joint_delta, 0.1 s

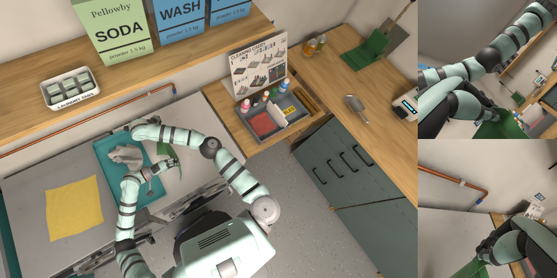R joints 95 20 -66 48 97 -131 147, 635 -97 247, 0 0 -100, 52 -85 0, 0, tips 11 33 105, 18 37 104, 3 42 106. L joints 44 19 -26 98 125 -63 -36, 424 -77 268, -7 -81 -58, 5 58 -82, 0, tips 13 -31 107, 19 -41 105, 3 -39 106. Torso joints 300. Base. Camera 130 12 1234, 29 -26 -92, -59 -81 4

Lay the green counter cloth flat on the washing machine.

R486524499536503497511500t503511496i499495497m501495497 L506492484494478508506501t501480494i498509496m501505497 B500500500
